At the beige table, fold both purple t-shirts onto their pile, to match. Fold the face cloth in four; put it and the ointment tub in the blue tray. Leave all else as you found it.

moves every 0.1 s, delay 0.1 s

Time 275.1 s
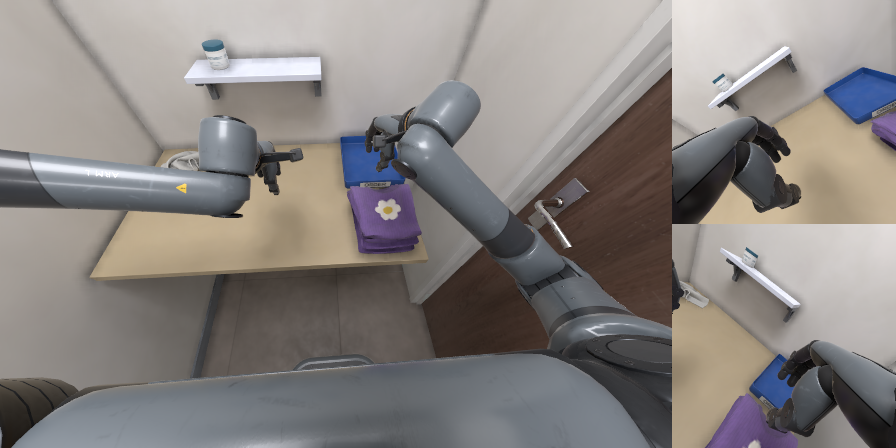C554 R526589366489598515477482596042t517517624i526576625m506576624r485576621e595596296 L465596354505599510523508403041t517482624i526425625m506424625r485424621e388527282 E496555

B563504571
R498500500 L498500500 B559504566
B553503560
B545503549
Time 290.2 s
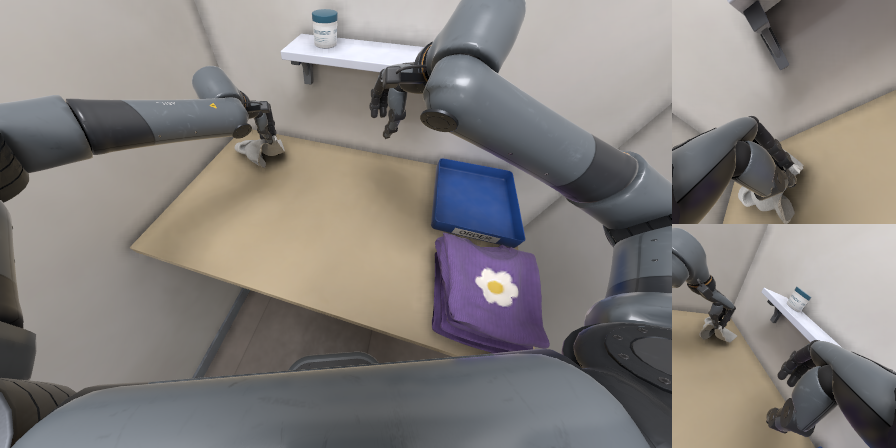C554 R527566366489598515477482596042t517517624i526576625m506576624r485576621e611563298 L451600405514599507491508401001t516467624i524450625m506448624r487452621e401535297 E496555

L496476480499505495500
L495476481499505495500
L495475483499505495500
L496475484499505495500
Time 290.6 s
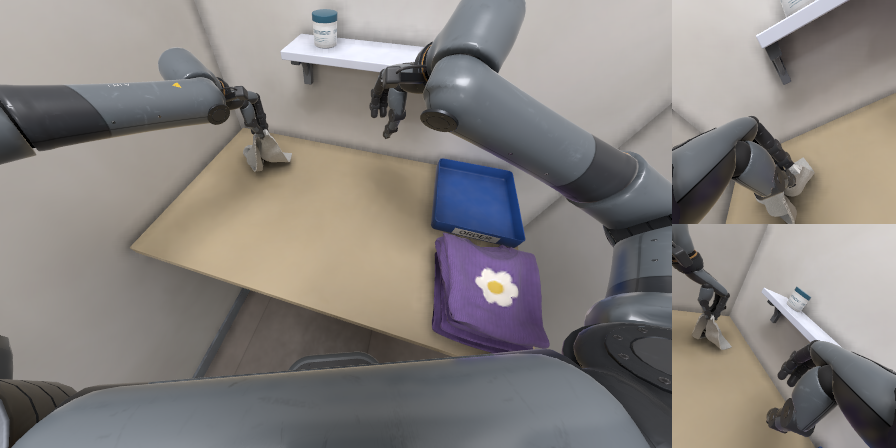C554 R527566366489598515477482596042t517517624i526576625m506576624r485576621e611563298 L450591397521598505485508401001t516467624i524450625m506449624r487452621e396531291 E496555

L496474485499505495500
L497473486498506495500e493490487
L498474487498506496500
L499473487498506496500
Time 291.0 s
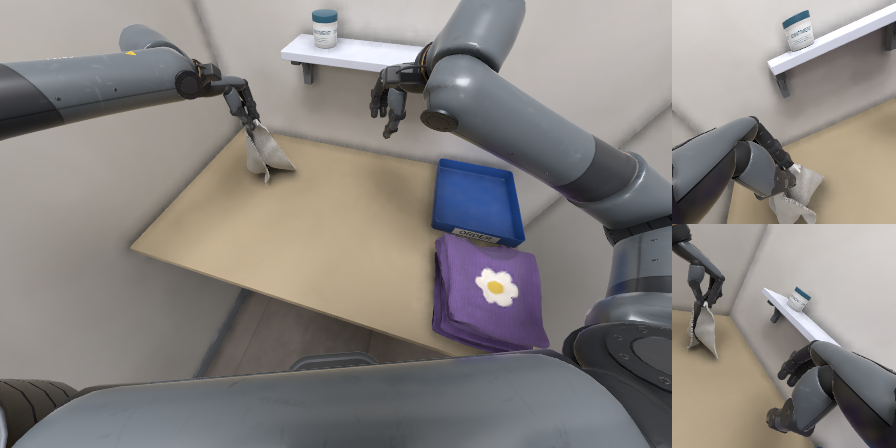C554 R527566366489598515477482596042t517517624i526576625m506576624r485576621e611563298 L448579390529596502478509403001t516466624i524450625m506449624r487452621e391527283 E496555

L500474487498506496500
L501473487498506496500
L502473487498507496500
L504472488498507496500
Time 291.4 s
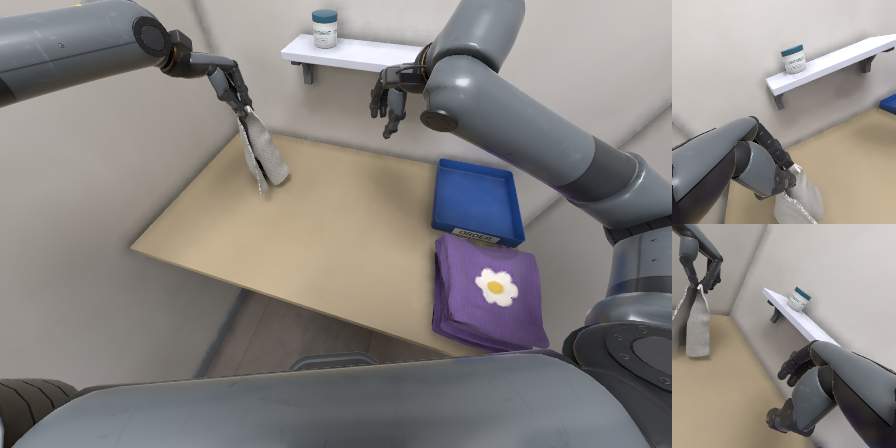C554 R527566366489598515477482596042t517517624i526576625m506576624r485576621e611563297 L449567384535594497470508405001t516467624i524450625m506449624r487452621e389525280 E496555

L505472488498506496500
L505472488498506496500
L505471488498506496500e502493499
L506471489498506496500e503492500
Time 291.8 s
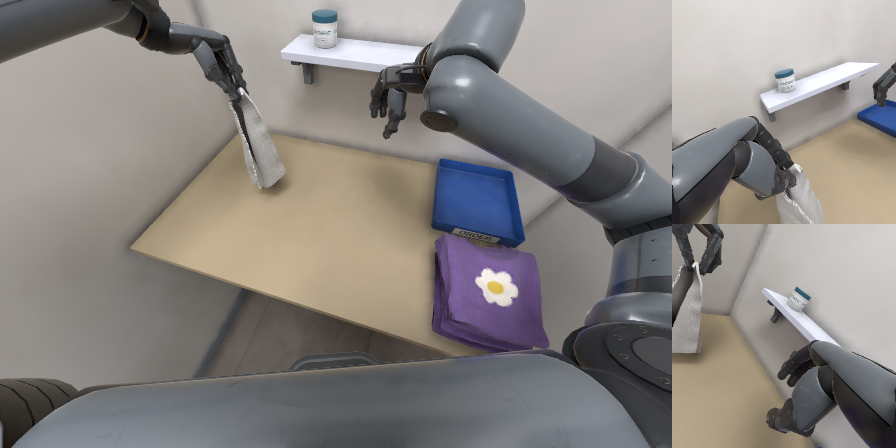C554 R527566366489598515477482596042t517517624i526576625m506576624r485576621e611563297 L451556379539592492462508408001t517467624i524450625m506449623r487452621e389524278 E496555

L507471490498506496500
L509471490498507496500
L508472490498506497500
L508474491498505497500
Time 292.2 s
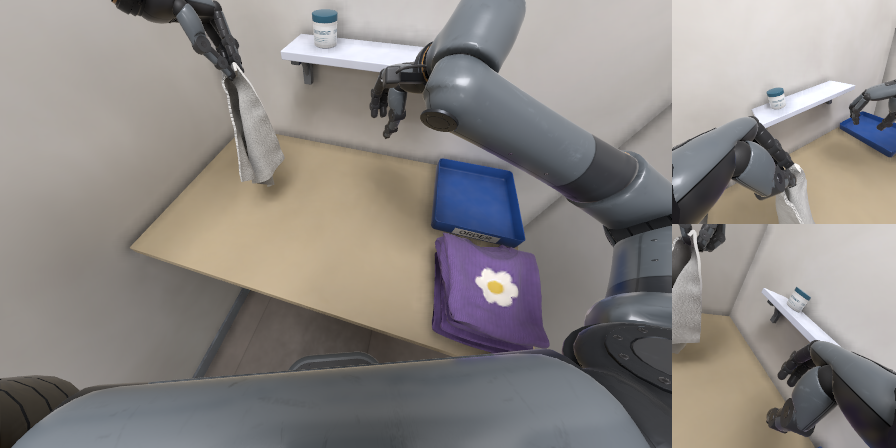C554 R527566366489598516477482596042t517517624i526576625m506576624r485576621e611563298 L455542374544589485453508412001t517467624i524450625m506449623r487452621e390521279 E496555

L507477493498505497500
L506483495499504497500
L504489497499503498500
L501494498
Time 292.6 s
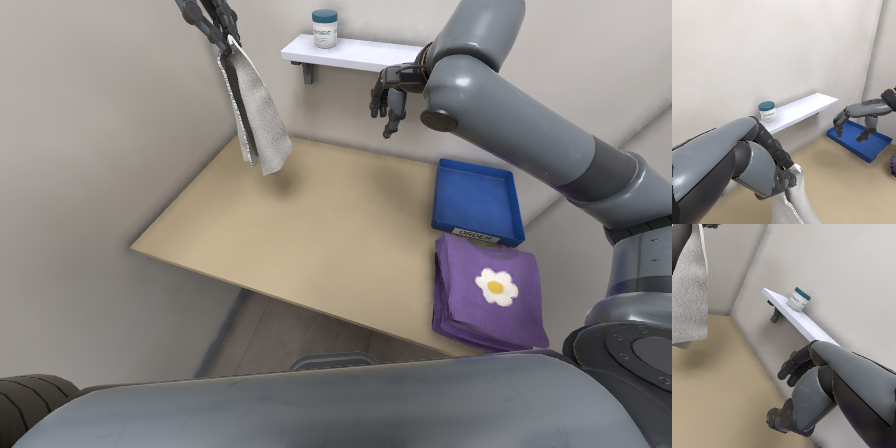C554 R527566366489598516477482596042t517517624i526576625m506576624r485576621e611563298 L457534371546587481449508414001t517467624i524450625m506449623r487452621e392520280 E496555

hold
L500500500
hold
hold
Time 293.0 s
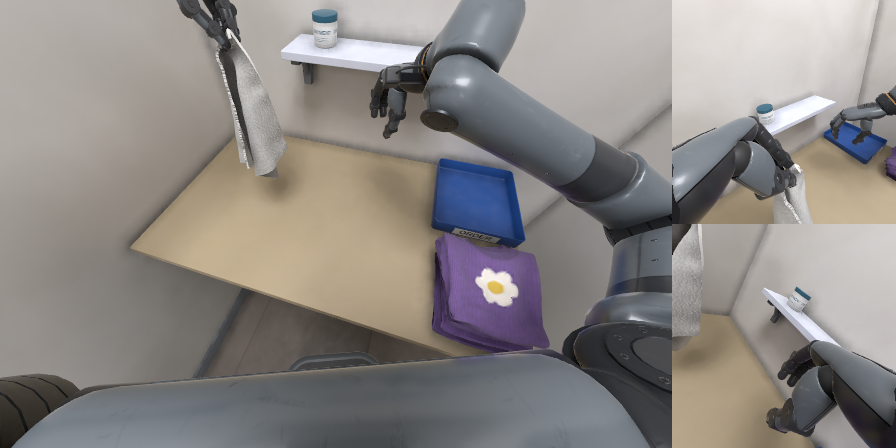C554 R527566366489598515477482596042t517517624i526576625m506576624r485576621e611563298 L458532371547586480448508415001t517467624i524450625m506449623r487452621e392520281 E496555

L500500500
hold
hold
hold
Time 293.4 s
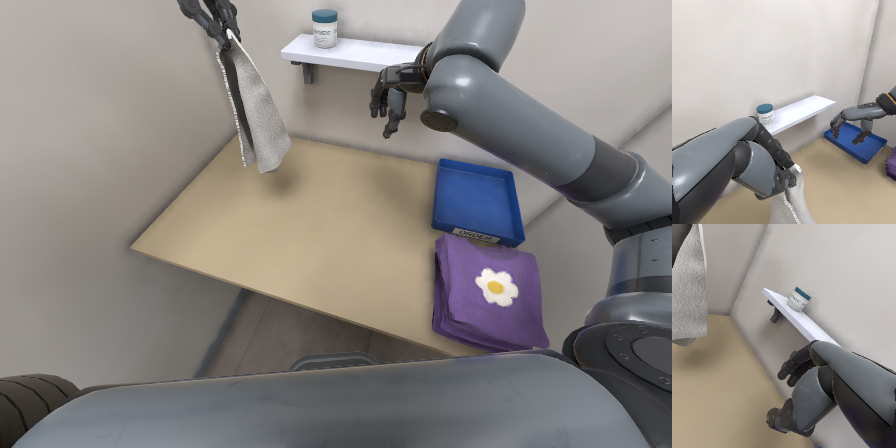C554 R527566366489598515477482596042t517517624i526576625m506576624r485576621e611563298 L458533371547586480448508415001t517467624i524450625m506449623r487452621e392520281 E496555

hold
hold
hold
hold
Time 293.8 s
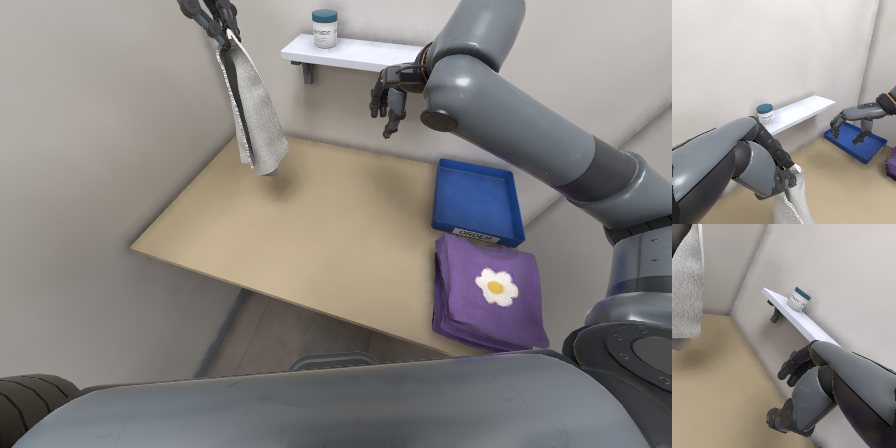C554 R527566366489598515477482596042t517517624i526576625m506576624r485576621e611563298 L458533371547586480448508415001t517467624i524450625m506449623r487452621e392520281 E496555

hold
hold
hold
hold
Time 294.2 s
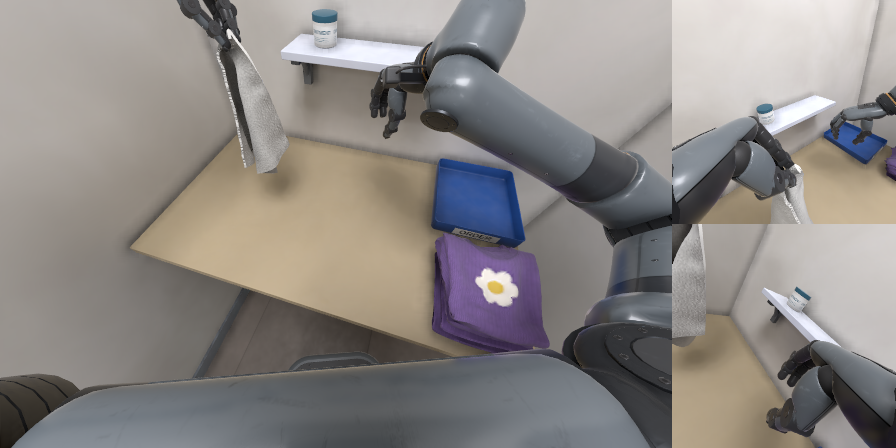C554 R527566366489598515477482596042t517517624i526576625m506576624r485576621e611563298 L458533371547586480448508415001t517467624i524450625m506449623r487452621e392520281 E496555

hold
hold
hold
hold
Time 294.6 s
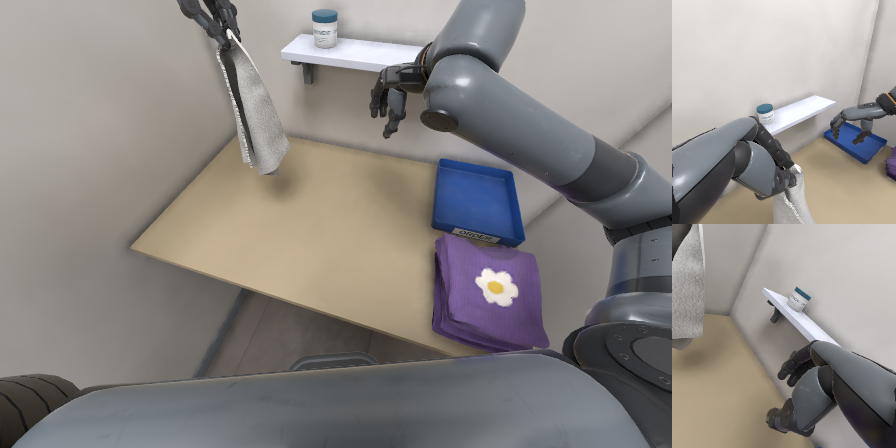C554 R527566366489598515477482596042t517517624i526576625m506576624r485576621e611563298 L458533371547586480448508415001t517467624i524450625m506449623r487452621e392520281 E496555

hold
hold
hold
hold
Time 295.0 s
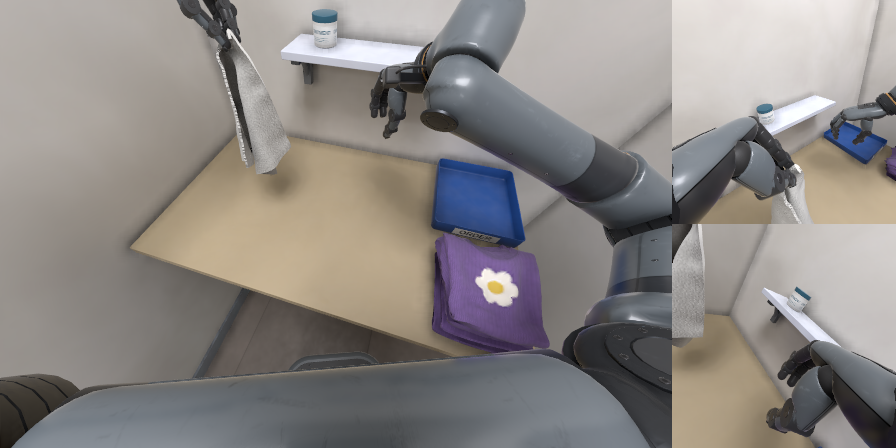C554 R527566366489598515477482596042t517517624i526576625m506576624r485576621e611563298 L458533371547586480448508415001t517467624i524450625m506449623r487452621e392520281 E496555

hold
hold
hold
hold
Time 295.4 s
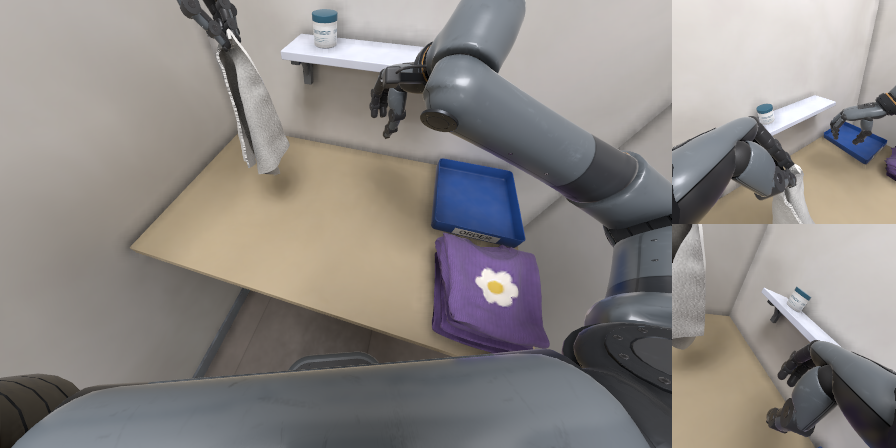C554 R527566366489598515477482596042t517517624i526576625m506576624r485576621e611563298 L458533371547586480448508415001t517467624i524450625m506449623r487452621e392520281 E496555

hold
hold
hold
hold
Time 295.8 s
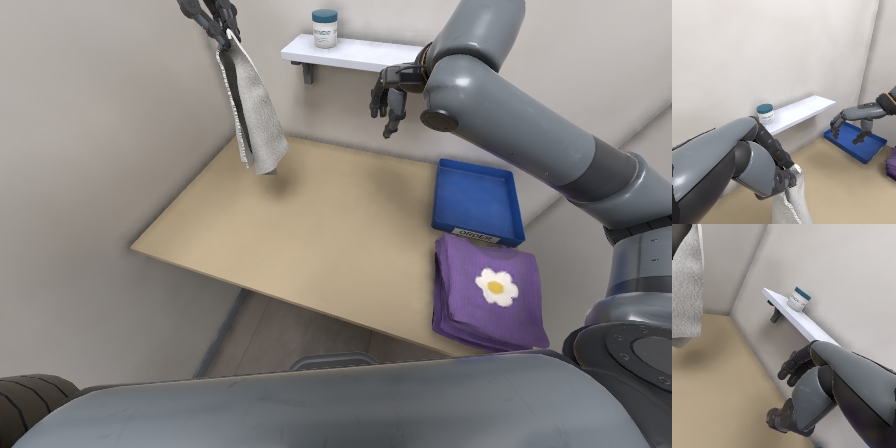C554 R527566366489598515477482596042t517517624i526576625m506576624r485576621e611563298 L458533371547586480448508415001t517467624i524450625m506449623r487452621e392520281 E496555

hold
hold
hold
hold
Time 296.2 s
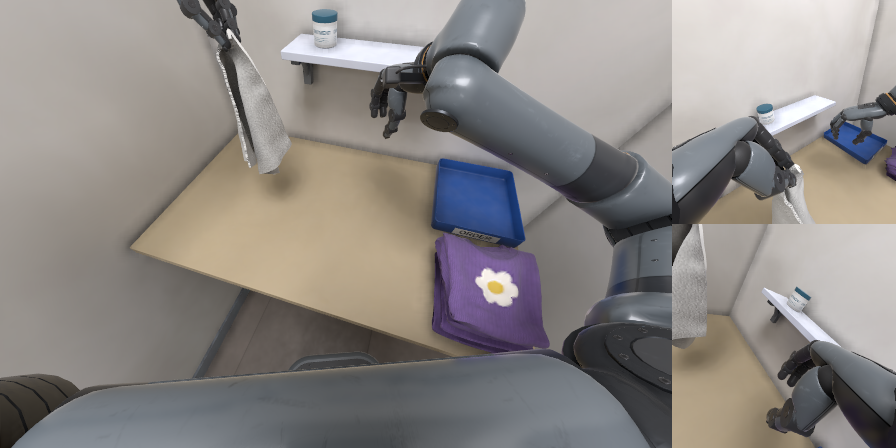C554 R527566366489598515477482596042t517517624i526576625m506576624r485576621e611563298 L458533371547586480448508415001t517467624i524450625m506449623r487452621e392520281 E496555

hold
hold
hold
hold
